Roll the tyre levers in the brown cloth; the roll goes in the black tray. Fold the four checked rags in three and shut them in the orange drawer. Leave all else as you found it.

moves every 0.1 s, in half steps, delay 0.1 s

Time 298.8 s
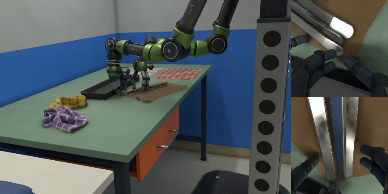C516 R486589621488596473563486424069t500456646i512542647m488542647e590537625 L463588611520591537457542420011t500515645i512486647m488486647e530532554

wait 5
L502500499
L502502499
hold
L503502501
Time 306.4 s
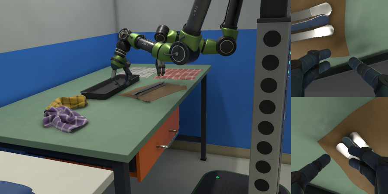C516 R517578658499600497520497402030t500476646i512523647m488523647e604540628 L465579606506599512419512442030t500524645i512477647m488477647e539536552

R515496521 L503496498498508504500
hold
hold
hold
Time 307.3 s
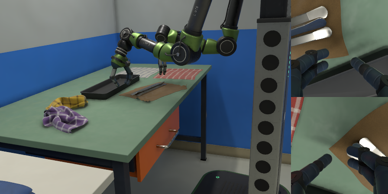C516 R520578663500600500514500401023t500480646i512519647m488520647e605540628 L465578606504599510415509447042t500531645i512471647m488471647e541536552

Rt500507497i500495498m500495498 L527496519498526504500t500507500
R499502503t500503500i500498500m500497500 L532496523496534505500
R498502504t500505499i500496499m500496499 L537494527496538505500
R498502504t500508497i500493498m500493498 L538496529496542505500
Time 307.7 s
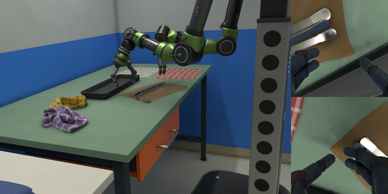C516 R519578664500600500514500401013t500485644i512515646m488515646e605540629 L469578609503600507409506459069t500544645i512458647m488457647e543537552

R498502504t500499501i500501501m500500501 L541496530496542505500
R498502504i500503501m500502501 L538496529496542505500
R498504504 L541494530496542505500
R498504504 L540496528495542503500
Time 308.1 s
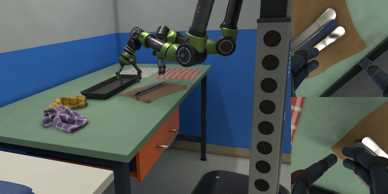C516 R519579664500600500514500401010t500486645i512513646m488513646e604540629 L475577614502600504402502481069t500544645i512457647m488457647e547538551

R497504502t500499500 L541494530497542502500
R497502502497502499500 L541496530497542502500
R498504501493502500500 L544498532501540497500
R500506500486504499500 L547504533502538492500
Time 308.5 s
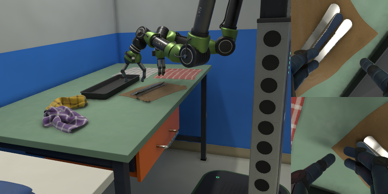C516 R518580665500600500513500401014t500484646i512515647m488515646e603540629 L481576618501600501400501505069t500544645i512457647m488457647e550538550

R502508499481504499500 L551506535506536487500
R501510497478504499500 L553508534508536486500
R501510497477504497500 L552508534510534485500
R501510497477504497500 L552508534510534485500
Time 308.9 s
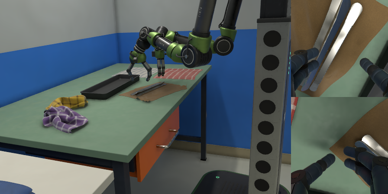C516 R518581665500600491511491401014t500484645i512515647m488515646e602540630 L489577624506600502404506526069t500544645i512457647m488457647e551539549

R501510497476504498500 L553508534510534485500
R501510497476504498500 L553508534511534484500
R501510497476504498500 L553508534512534486500
R499510498478504499500 L551510532512532486500
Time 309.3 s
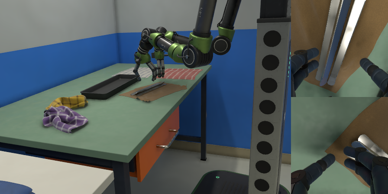C516 R518583664502597476508476403014t500484645i512515647m488515646e599539633 L499579631517598505412512547069t500544645i512457647m488457647e552539549

R501516497483504498500 L540524525510526489500
R501522497 L528536516508516493500
R501524497495502499500 L516544507505508497500
R501520497 L508542502
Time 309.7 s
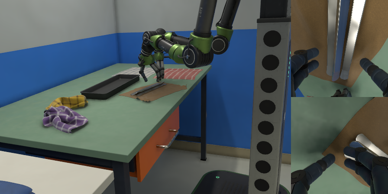C516 R517586664502594467506467406014t500484645i512515647m488515646e597539634 L505582635522597508420514558069t500544645i512457647m488457647e553539548

R502516499 L503532498502502499500
R502510499 L501522497
hold
hold
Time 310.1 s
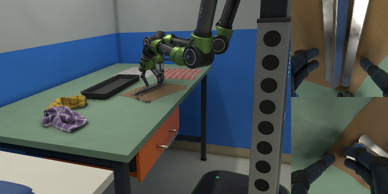C516 R517589664502594466506466406014t500484645i512515647m488515646e597539634 L506588635523597508421514560069t500544645i512457647m488457647e553539548

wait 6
R502500499
R502502499
hold
R501502497
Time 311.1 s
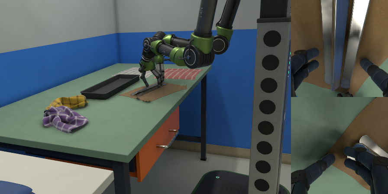C516 R518589664502594466506466406014t500484645i512515647m488515646e598539634 L505589635523597508421514560069t500544645i512457647m488457647e553539547

R501502497
hold
R502502499
R502502499
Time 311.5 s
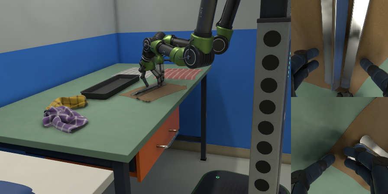C516 R517590664502594466506466406014t500484645i512515647m488515646e598539634 L505589635523597508421514560069t500544645i512457647m488457647e553539547

R502504499
hold
R502504499
R502504499t500498501
R502506499
R501506497t500497501
R501506497t500496501
R501498497t500495502
hold
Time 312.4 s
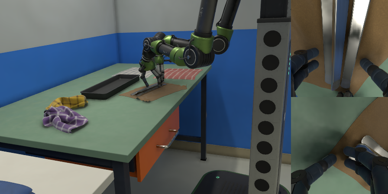C516 R517590664502594467506467406011t500487644i512515647m488515646e597539634 L505589635523597508421514560069t500544645i512457647m488457647e553539547

Rt500494502
Rt500495502
Rt500495502
Rt500495502
Rt500495502
hold
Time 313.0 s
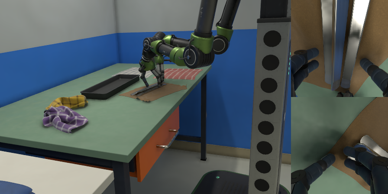C516 R517590664502594467506467406014t500484646i512515647m488515646e597539634 L505589635523597509421514560069t500544645i512457647m488457647e553539547

hold
L502500496
L504500495500502500500
Rt500495501 L506498494
L506498494500504500500
L507498491
L508500490500504500500
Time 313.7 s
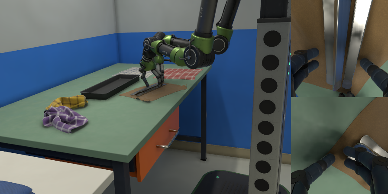C516 R517590664502594467506467406014t500484645i512515647m488515646e597539634 L506589634524597508422514561069t500544645i512457647m488457647e554540547

L509500488500504500500
Rt500495502 L509500488500504500500
L511500487500504500500
L509500488500504500500t500498500
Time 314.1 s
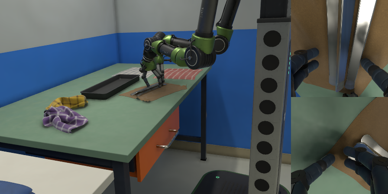C516 R517590664502594467506467406014t500484645i512515647m488515646e597539634 L507589633524597508423514563071t500546645i512457647m488457647e555540545

L509500488500504500500
L508500490500504500500t500497500
L507500491500504500500
L506500494
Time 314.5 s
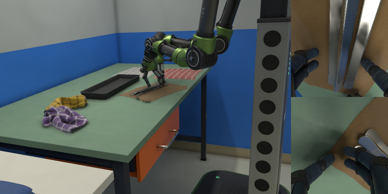C516 R517590664502594467506467406014t500484646i512515647m488515646e597539634 L508589631524597507425513564071t500546645i512457647m488457647e556540544

L504500495t500496500
hold
Rt500495501
hold
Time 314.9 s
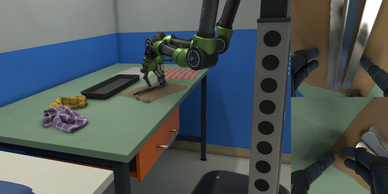C516 R517590664502594467506467406014t500484646i512515647m488515646e597539634 L509589631524597507425513565070t500545645i512457647m488457647e556540543

Lt500497500
hold
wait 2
R502500499t500491501i500504500m500505500 L502494499t500498500i500504500m500504500
R502498499t500486501i500508500m500508500 L502488499t500499500i500512500m500512500
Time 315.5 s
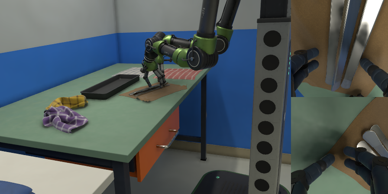C516 R517590664502594467506467406014t500484645i512515647m488515646e597539634 L509589631524597507425513565070t500544645i512457647m488457647e556540543

R502492499t500485501 L498476501t500499500m500512500
R502486499t500487501 L496466500t500500501i500512500m500512500
R501484497502504499500t500490501 L486458499497492502500t500499500i500504500m500504500
R500482496506508499500t500495501 L476458495495484503500t500490499i500505499m500504499
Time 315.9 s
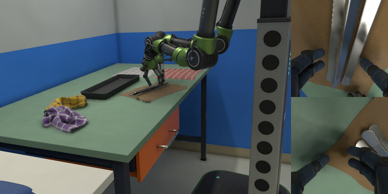C516 R517588664502594467506467406035t500470646i512523647m488522646e597539634 L508585631524597507425514565056t500544646i512470647m488470647e555540544

R497484495510512497500t500504500 L467468491491474505500t500497500i500504500m500504500
R497490495514516496500t500508499 L461478486491466508500t500491500i500506500m500505500
R496494493516518495500 L457488481489462509500t500488500i500504500m500505500
R498496492519518496500 L457492481488460512500t500488500
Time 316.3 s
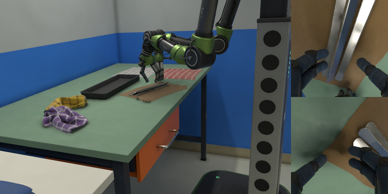C516 R517586663502596471500471404034t500472646i512523647m488523646e597538634 L504581630521598506418514555046t500538646i512474647m488474647e554540546

R498496492517518497500t500502500 L455494482488460512500t500495499i500505499m500505499
R498498492517518497500 L455492482490460511500t500487496i500512497m500512497
R496498493517520497500 L455494482491458512500t500497500i500502500m500501500
R496498493517520497500 L456494480491458512500t500491498i500504499m500504499
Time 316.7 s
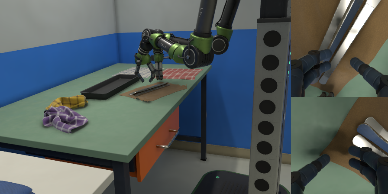C516 R516586663501598480490480403030t500476645i512523647m488523646e596538632 L496580627514599504407512534027t500525644i512481646m488481646e552539548

R495496491518520499500 L457494481493458511500t500503502i500493501m500494501
R496496493518520499500 L455492482493458511500m500495501
R496496493518520499500 L457494481493460511500i500495501
R496498493516518500500 L457494481494460513500
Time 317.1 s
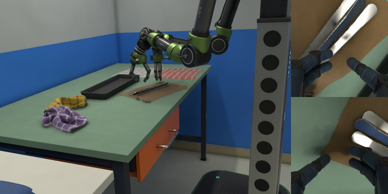C516 R515586662500599490478490403030t500476646i512523647m488523646e595538631 L489579624507600502401507511026t500522645i512479646m488479646e550538551

R498498492514516501500 L455498478495458512500
R499500494512512500500 L454502474496458509500
R500500496507508500500 L451508468499458505500
R501502497 L451512464499458503500
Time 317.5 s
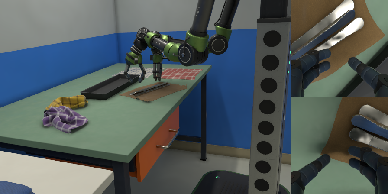C516 R515586661500600498469498405030t500476646i512523647m488523646e594538630 L481579620501600500401501487029t500524645i512477646m488477646e548537553

R502502499 L450516462498456501500
R502504499 L452520461498456501500
R502508499 L454526465500460500500
R502512499 L460532468500466500500
